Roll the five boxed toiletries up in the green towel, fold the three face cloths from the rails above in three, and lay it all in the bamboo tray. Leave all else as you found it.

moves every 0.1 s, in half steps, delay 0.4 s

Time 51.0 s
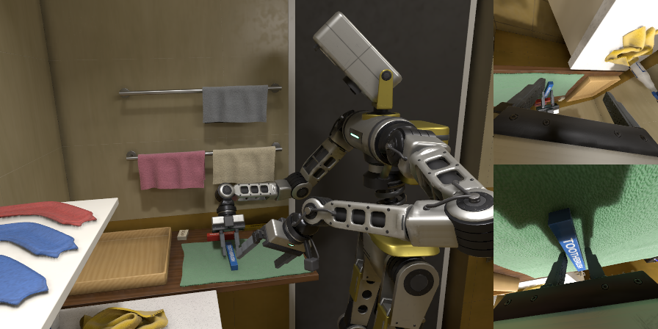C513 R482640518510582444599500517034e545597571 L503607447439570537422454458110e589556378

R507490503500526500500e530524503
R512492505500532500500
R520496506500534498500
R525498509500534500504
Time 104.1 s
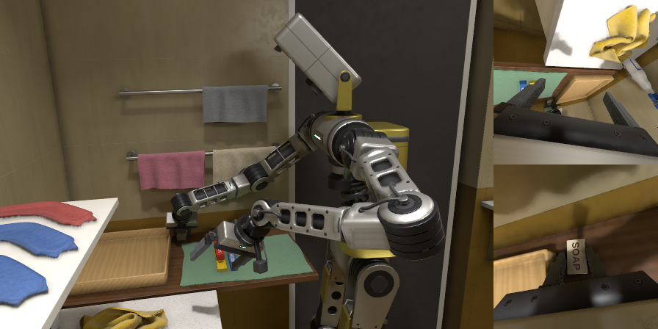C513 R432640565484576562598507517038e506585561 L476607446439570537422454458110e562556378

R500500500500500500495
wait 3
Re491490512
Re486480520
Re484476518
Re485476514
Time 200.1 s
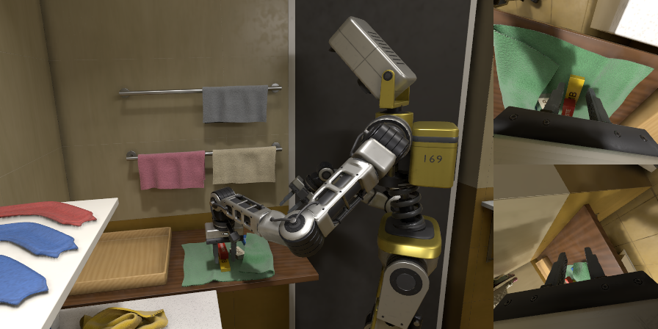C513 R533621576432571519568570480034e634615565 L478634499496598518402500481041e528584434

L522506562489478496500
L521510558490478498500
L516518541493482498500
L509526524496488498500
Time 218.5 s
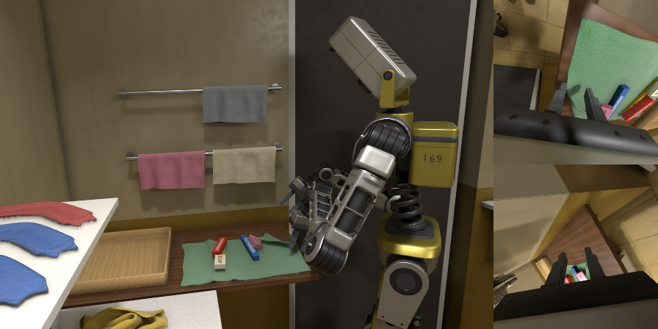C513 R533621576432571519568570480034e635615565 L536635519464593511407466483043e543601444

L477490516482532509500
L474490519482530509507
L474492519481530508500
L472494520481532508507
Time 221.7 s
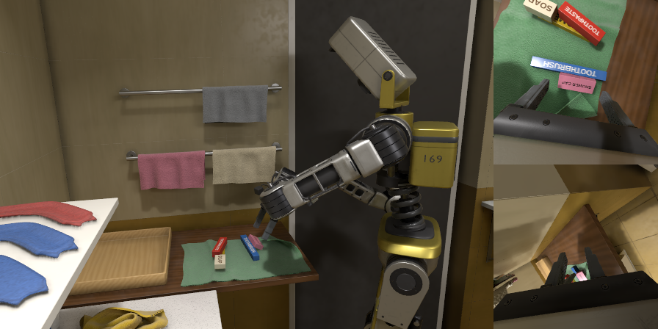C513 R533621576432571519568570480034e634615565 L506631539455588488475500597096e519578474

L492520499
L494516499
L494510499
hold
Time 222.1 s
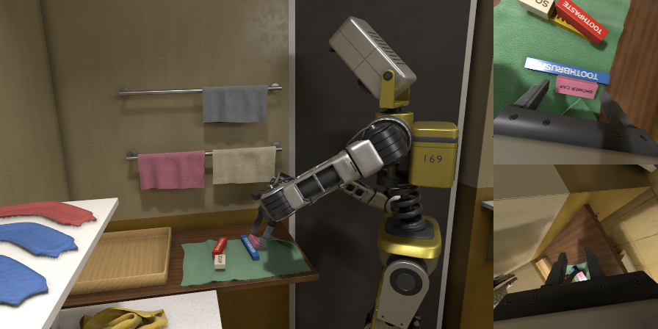C513 R533621576432571519568570480034e634615565 L504636539455588488475500597096e520579474

hold
hold
L500500500500500500496
hold
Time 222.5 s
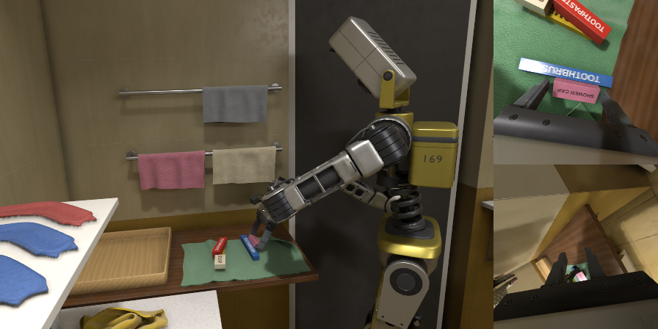C513 R533621576432571519568570480034e634615565 L502639538455588488475500597096e520580474

L500500500500500500496
hold
L500500500500500500496
hold
L500500500500500500496
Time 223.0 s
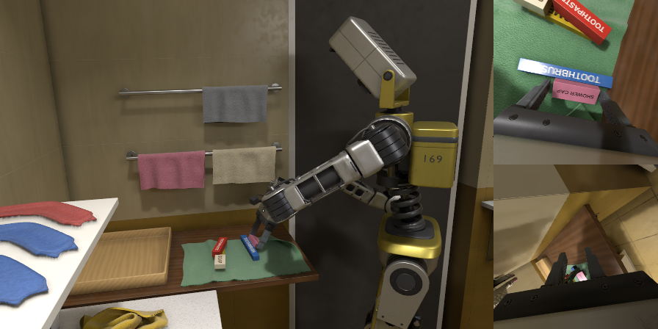C513 R533621576432571519568570480034e634615565 L502639538455588488475500597092e520580474

hold
L500500500500500500496
hold
L500500500500500500496
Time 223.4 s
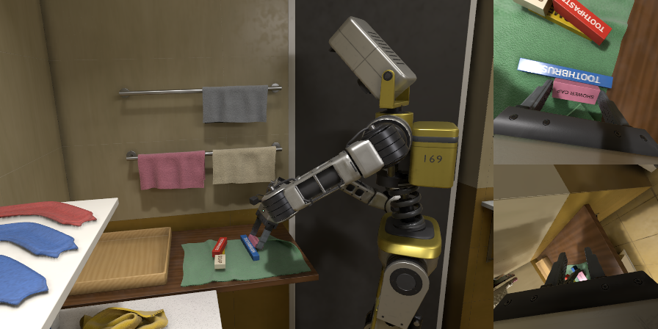C513 R533621576432571519568570480034e634615565 L502639538455588488475500597080e520580474

L500500500500500500506
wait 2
L504498502502500499506
L507494502502498496500
L514492504505496493500
L522494508508494491500
L534496514514490489500
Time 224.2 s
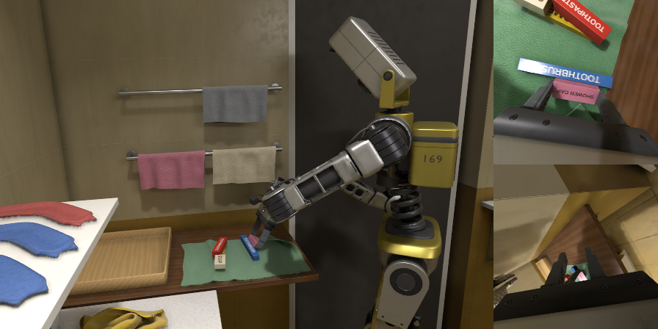C513 R533621576432571519568570480034e634615565 L502639538455588488475500597078e520580474

L546498519518484488500
L554500526518484488500
L557500529515486490500
L546498522512490490500
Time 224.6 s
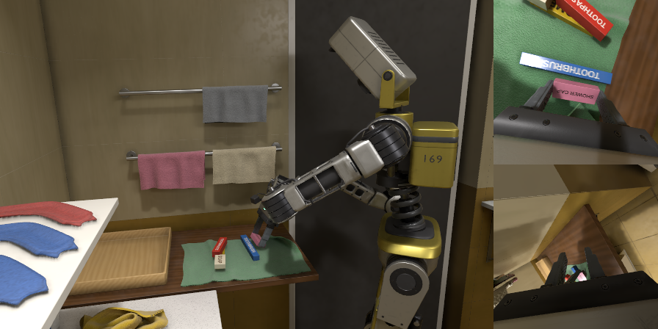C513 R533621576432571519568570480034e634615565 L505638539459591490473498596078e520580473

L533496515511494491500
L517488505506500495500
L507478499503504497500
L500476497500506497500
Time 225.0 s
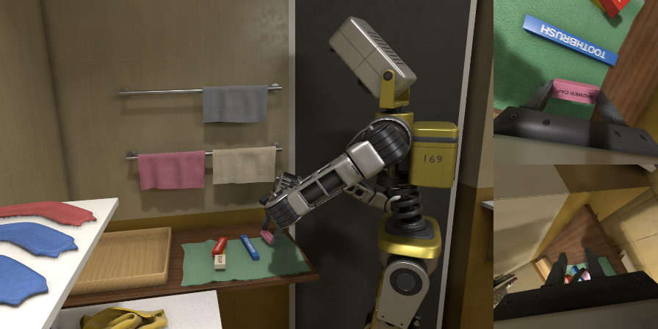C513 R533621576432571519568570480034e634615565 L518638545468595499461488591078e524585475

L499482496
L500490497
hold
hold
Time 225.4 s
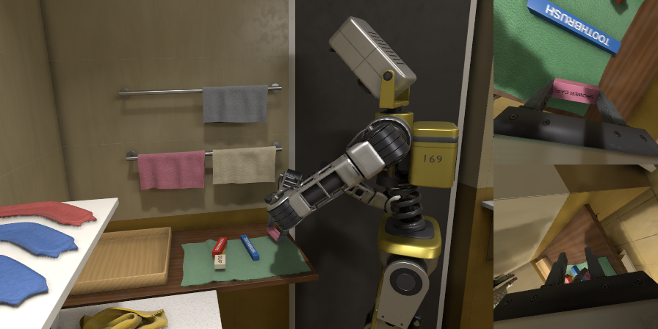C513 R533621576432571519568570480034e634615565 L521635546472596503460485591078e523585474

hold
L485496491500504497500
L469492481499508496500
L453488471499512493500
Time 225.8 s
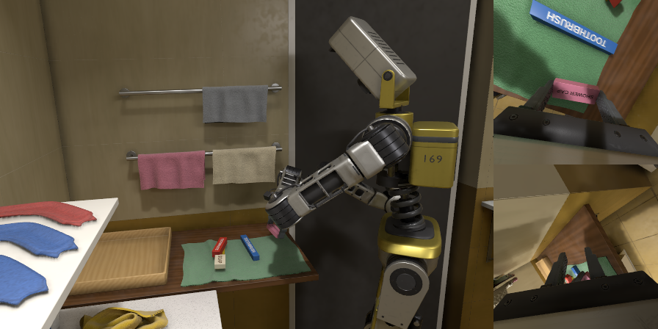C513 R533621576432571519568570480034e634615565 L521633545473596503462486591078e523584473

L444488463498516491500
L438490458497518490500
L435492455496518488500
L434496453496518488500
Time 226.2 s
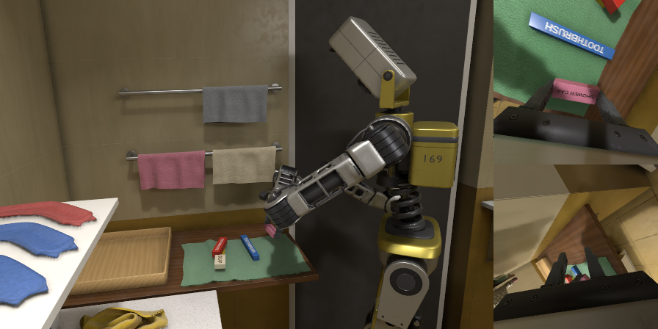C513 R533621576432571519568570480034e634615565 L517631543475597504465487593078e521583470

L434500453496518488500
L433504452496518488500
L434508450496518488500
L441514455494518487500
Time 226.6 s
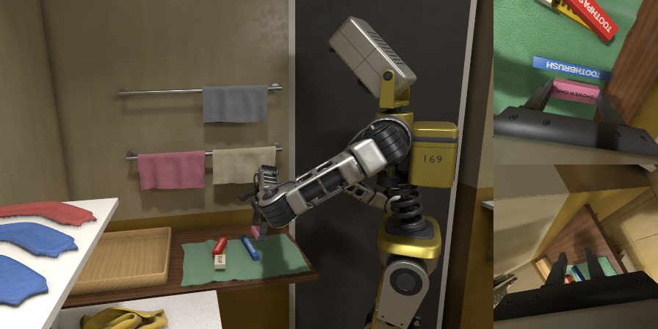C513 R533621576432571519568570480034e634615565 L501629533485599504478493597078e517576459

L450516463496518488500
L463522473497512493500
L473528483498506494500
L487530493499504496500
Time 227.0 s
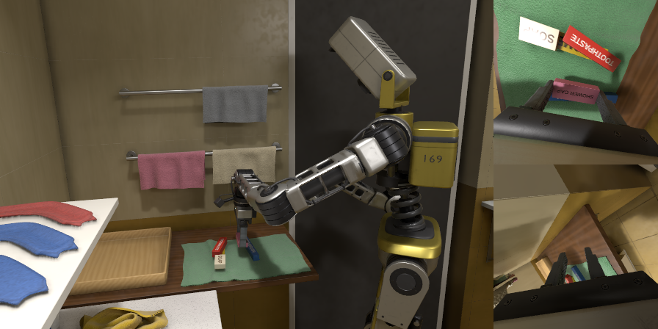C513 R533621576432571519568570480034e634615565 L489631524493600502489497599078e515573454

L492528496
L497524500
L497518500
L500512500
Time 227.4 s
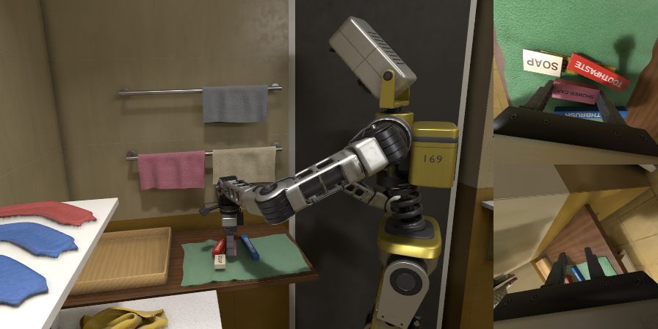C513 R533621576432571519568570480034e634615565 L482636519500600500497500600078e515573455

L500508500
hold
hold
L500500500500502500500
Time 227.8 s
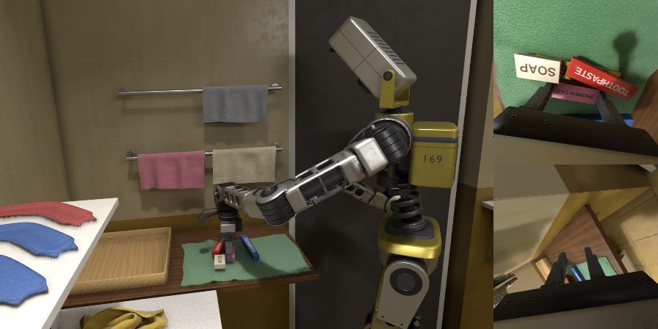C513 R533621576432571519568570480034e634615565 L481641518500600500498500600078e516575456

hold
hold
L500500500500500500512
hold
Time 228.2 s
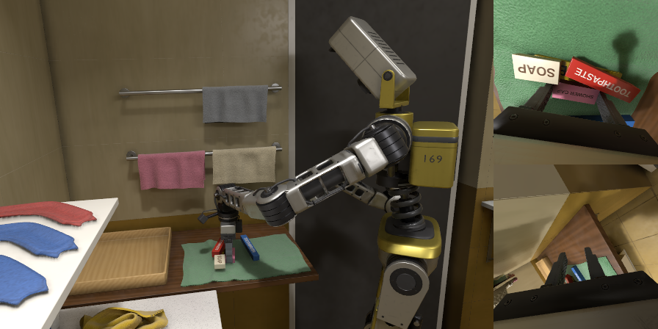C513 R533621576432571519568570480034e634615565 L481641518500600500498500600078e516575456

hold
hold
hold
hold
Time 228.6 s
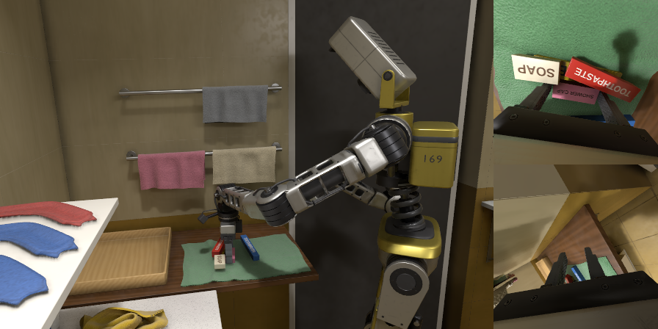C513 R533621576432571519568570480034e634615565 L481641518500600500499500600090e516575456

L502490499
L503480500500498500500
L503472500
L506470501500496500495
L507472502500486500500
L509476505501474502496
L512482508503466503500
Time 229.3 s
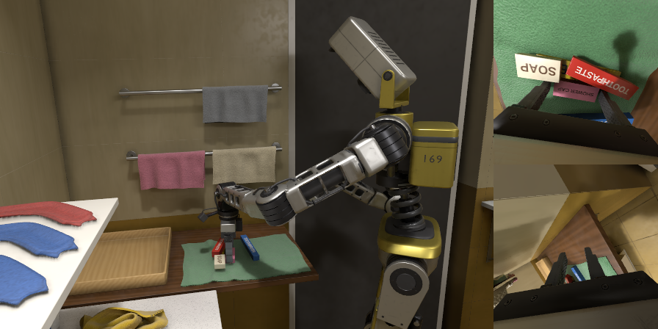C513 R533621576432571519568570480034e634615565 L481639518500600500498500600090e516574456

L515484509504464505496e499496493
L516486510502462506500
L516486513502462506496
L517490515503462503500
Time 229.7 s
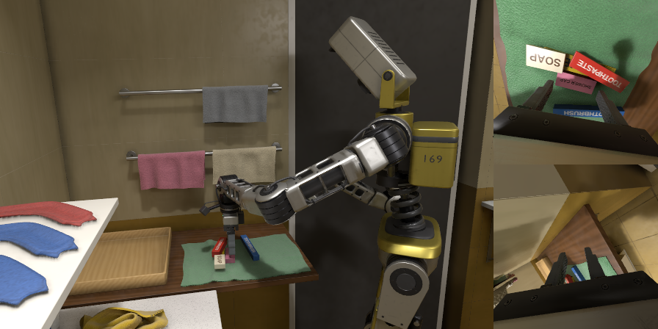C513 R533621576432571519568570480034e634615565 L483633519499600501488499599081e515573454

L514492514503464503496
L513498513503464503500
L513500510503462500496
L512500508503462500500
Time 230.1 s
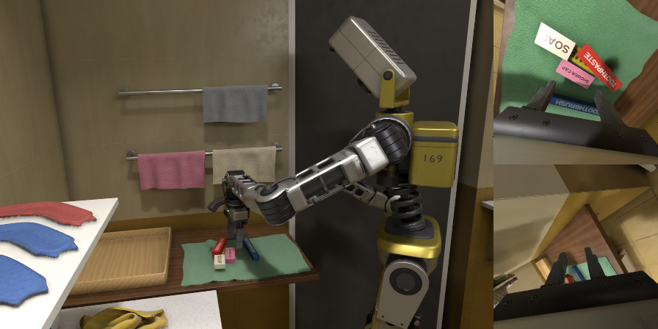C513 R533621576432571519568570480034e635615565 L486630521495600502461496592073e515573453

L510500510502462499496
L509500508502462499500
L508502507502462499495
L509502508502464499500
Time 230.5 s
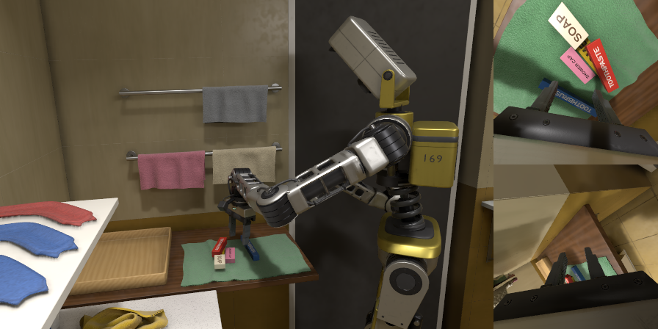C513 R533621576432571519568570480034e635615565 L489629524492600502437493578065e516575454

L509500508502464499497
L509500508502462499500
L508502507500462497496
L508502507500462497500
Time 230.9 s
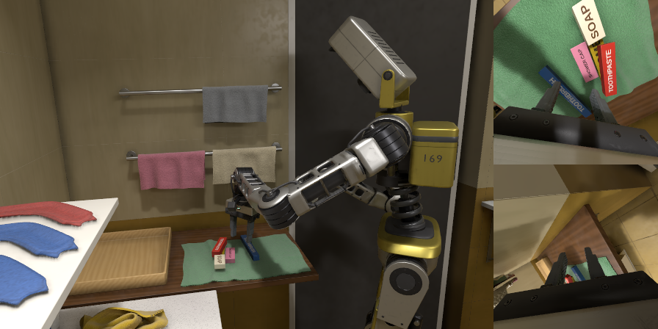C513 R533621576432571519568570480034e635615565 L491629525492600501418493557056e517577456

L509502508502462499497
L509502508502462499500
L509502508502464499496
L509504508502464499500
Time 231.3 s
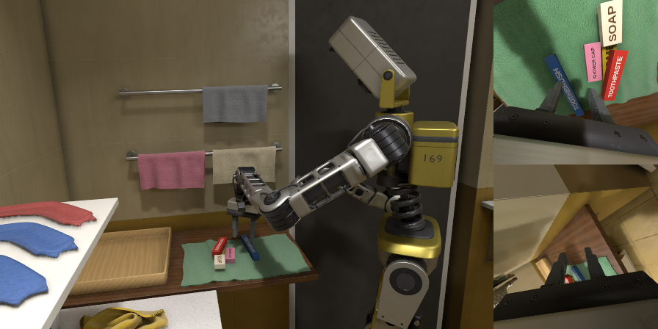C513 R533621576432571519568570480034e635615565 L493630527494600500404494528049e518579459

L508504509502464499497
L508508509502466496500
L510514510502472493500
L508516507501480492500
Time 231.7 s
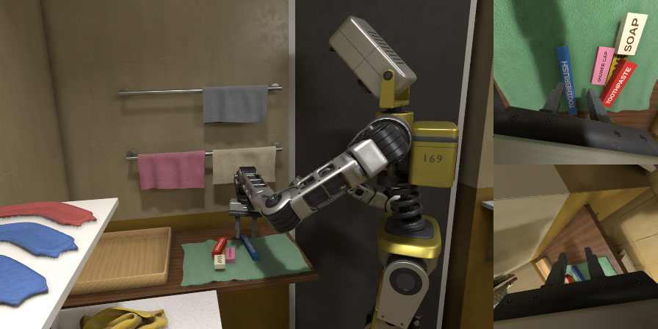C513 R533621576432571519568570480034e635615565 L495630529495600500400495504042e520581461

L505512506501486494500
hold
L501502502500498500500
hold
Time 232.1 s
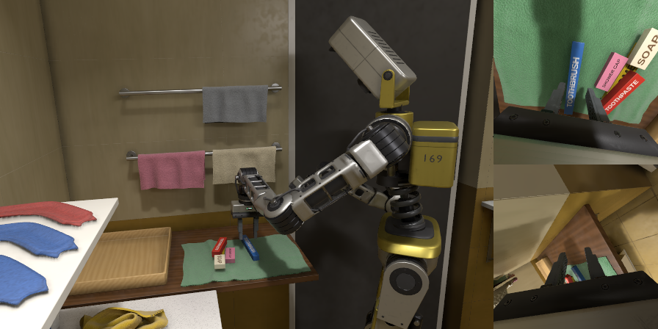C513 R533621576432571519568570480034e635615565 L497632531498600500403498478039e522584464

hold
L500506500
L500512500500500500497
L500518500
L500522500
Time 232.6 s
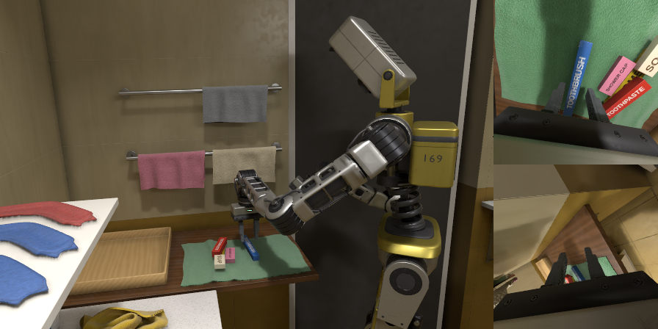C513 R533621576432571519568570480034e635615565 L497633532500600500404500473039e522584464

L500524500500502500500
L498520501
L498516501
L501512502
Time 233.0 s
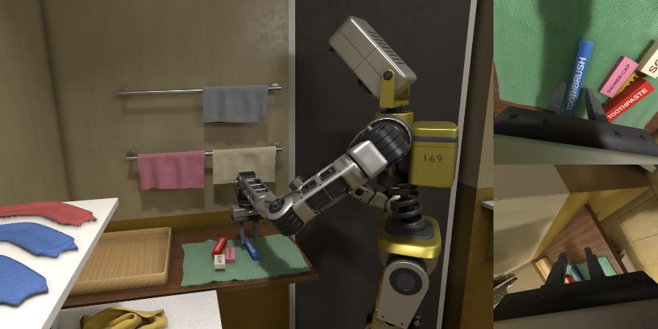C513 R533621576432571519568570480034e635615565 L497636532500600500404500473036e522585464

L501506502
hold
hold
L500500500500500500495
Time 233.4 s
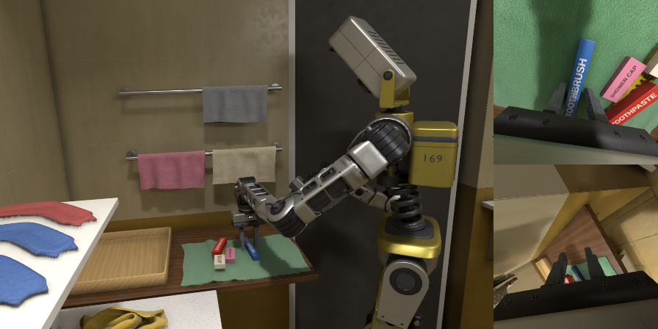C513 R533621576432571519568570480034e635615565 L497640532500600500404500474036e523586465

hold
L500500500500500500495
hold
L500500500500500500495
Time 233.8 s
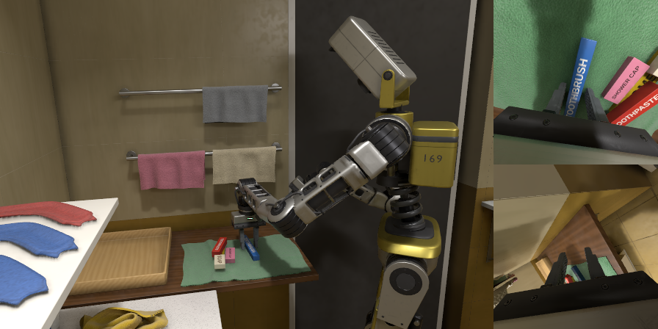C513 R533621576432571519568570480034e635615565 L497641532500600500403500474036e524586465

hold
L500500500500500500495
hold
hold
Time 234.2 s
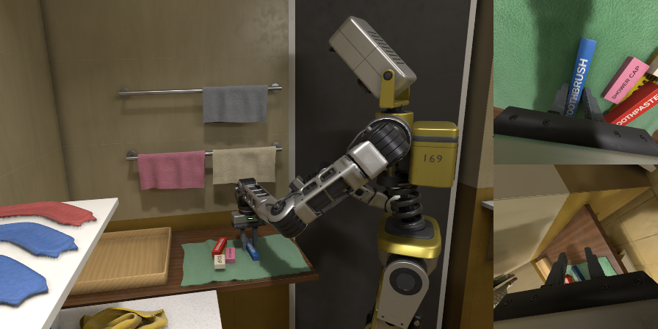C513 R533621576432571519568570480034e635615565 L497641532500600500403500474023e524586465

L500500500500500500495
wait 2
L500492500500500500504
L499484498
L496476498
L493474495
L488476489500506500500
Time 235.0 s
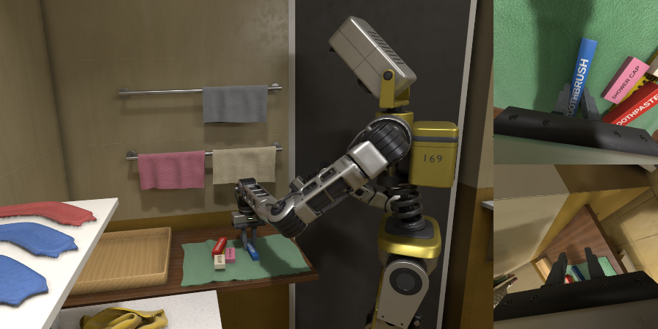C513 R533621576432571519568570480034e635615565 L497641532500600500403500474021e523586465

L482480478502512499500
L472484466502516499500
L463488458500518500500
L462494459500518500500e488480469
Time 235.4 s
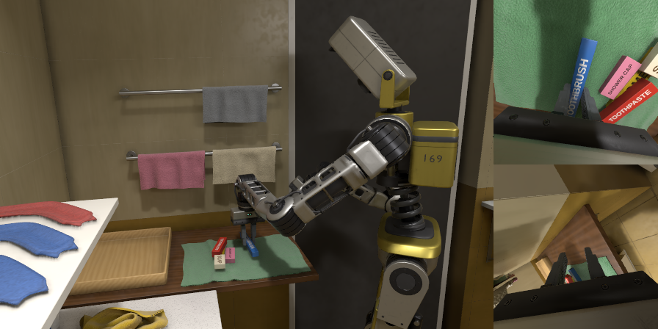C513 R533621576432571519568570480034e635615565 L496636531500600500403500474021e522585464

L463498463500516500500
L469504471500516500500
L475508479498514501500
L486510489
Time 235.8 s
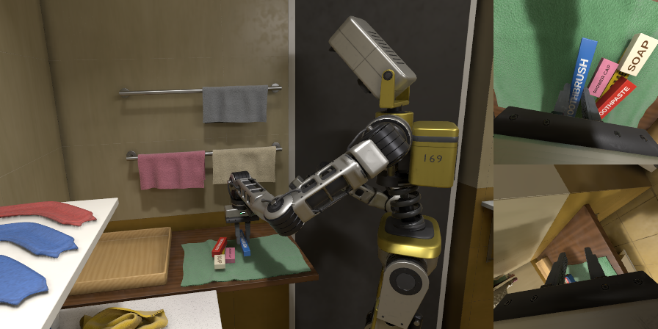C513 R533621576432571519568570480034e635615565 L491633525501600500401501485021e520582459

L495512497501502502500
L500510500
L500508500
hold
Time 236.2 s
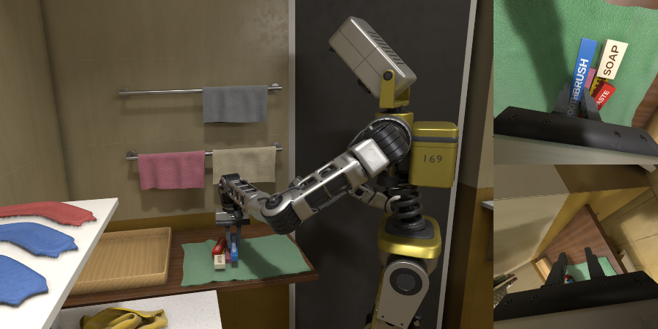C513 R533621576432571519568570480034e635615565 L484634518500600500400500497021e519579455

hold
hold
L500500500
L498502501499502498500
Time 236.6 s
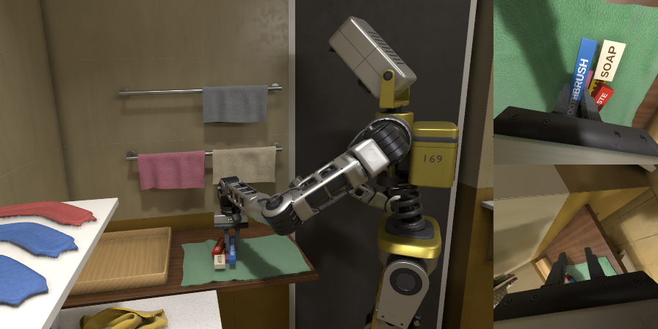C513 R533621576432571519568570480034e635615565 L483636518500600501400500497021e519580455

L496502501
L496502501
L496504501
L496504501
hold
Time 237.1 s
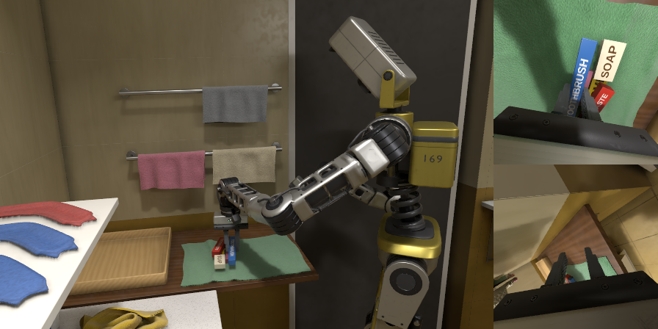C513 R533621576432571519568570480034e635615565 L483636518500600500400500498021e519580455

L497502500
hold
hold
hold
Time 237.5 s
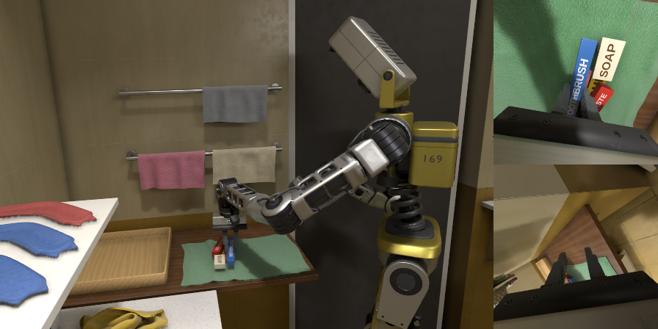C513 R533621576432571519568570480034e635615565 L482637518501600500400501498021e519580456

L500500500500500500510
L500500500500500500508
hold
hold
hold
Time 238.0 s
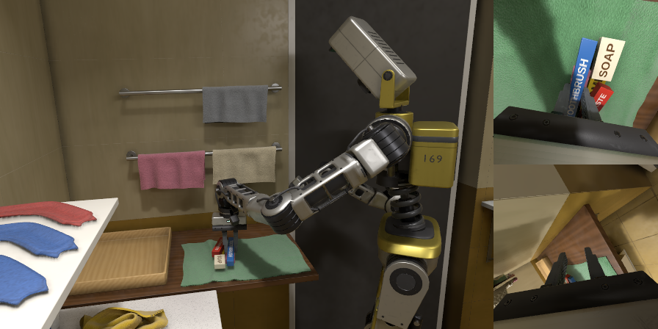C513 R533621576432571519568570480034e635615565 L482637518500600500400500498021e519580456

hold
L500492500
L500486500
L500480500498500501500
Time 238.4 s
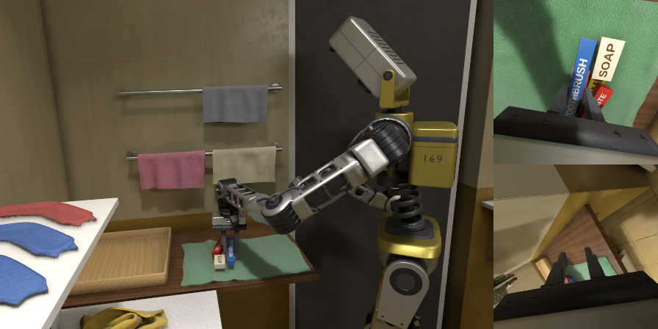C513 R533621576432571519568570480034e635615565 L482637518500600500400500498029e519580456

L500480500498500501511
L497482500
L496486501500498500520
L493488503
L491492505500500500514
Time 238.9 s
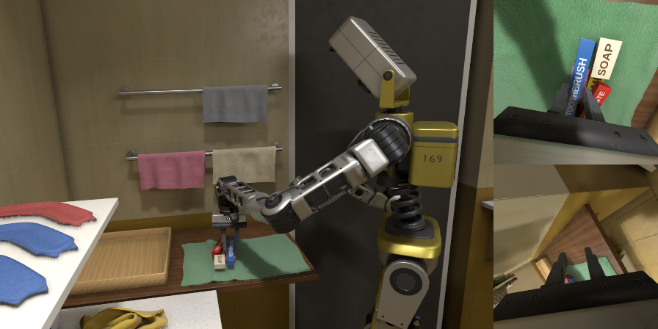C513 R533621576432571519568570480034e635615565 L482634518500600500400500498029e519579456

L489494506
L489498506500500500514
L487502506
L485504507500500500514
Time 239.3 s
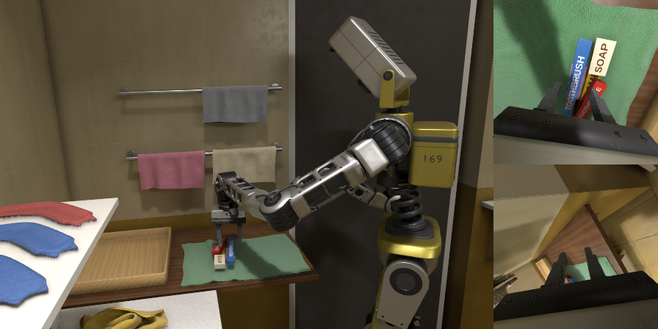C513 R533621576432571519568570480034e635615565 L481631519500600500400500497053e518578457

L487504506
L490504503
L494508502
L497510503
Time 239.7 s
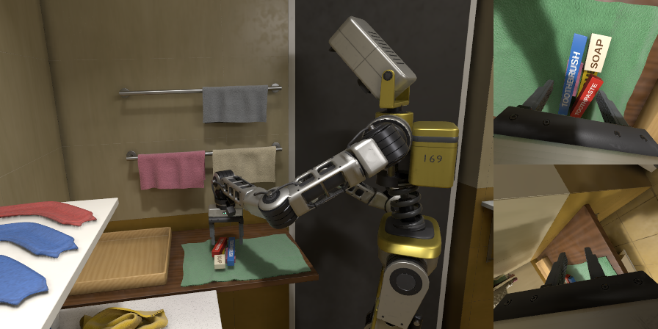C513 R533621576432571519568570480034e635615565 L479631520500600499400500497081e517577459

L498510501
L498508501
L500506500
hold
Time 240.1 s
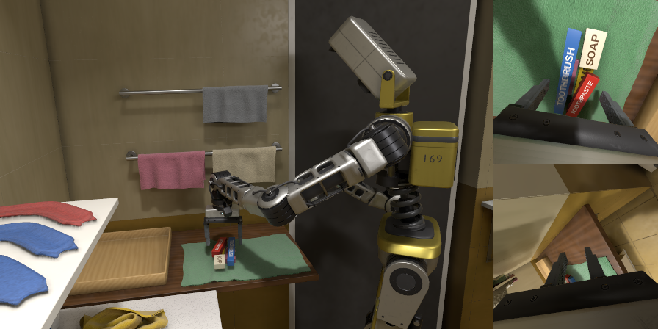C513 R533621576432571519568570480034e635615565 L476632521500600499400500497095e517577462

hold
hold
L500506500
L500516500
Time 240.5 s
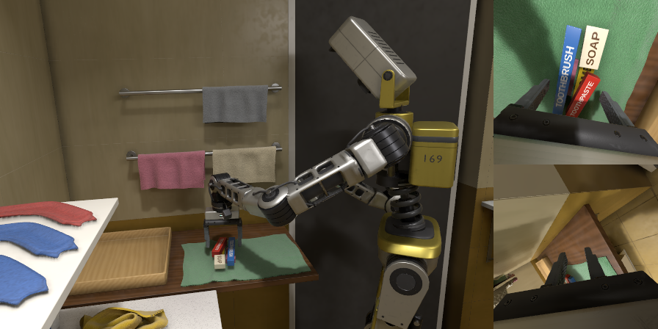C513 R533621576432571519568570480034e635615565 L476633521500600499400500497095e517577462

L500524500
L500528500
L500526500
L500522500502502499500
L500512500
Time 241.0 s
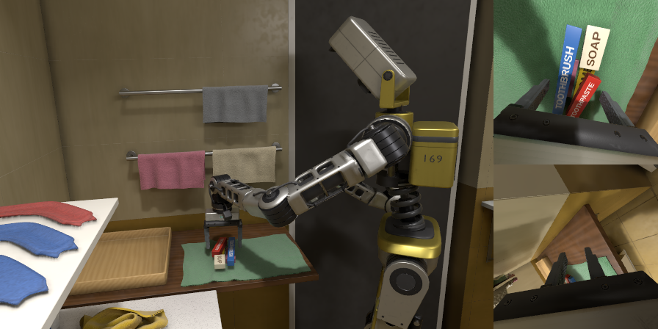C513 R533621576432571519568570480034e635615565 L476635521500600499400500497095e517578462

hold
hold
L500500500500500500497
hold
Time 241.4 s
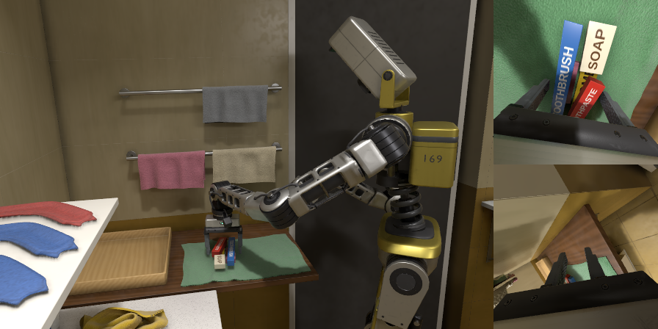C513 R533621576432571519568570480034e635615565 L476641521500600500400500498095e519580463

hold
L501500502
L501500502500500500497
hold
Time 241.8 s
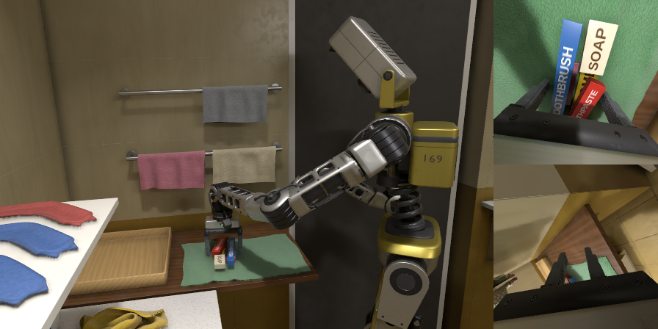C513 R533621576432571519568570480034e635615565 L476641521500600500400500498092e519580463

L502500499500500500497
hold
L500500500500500500497
hold
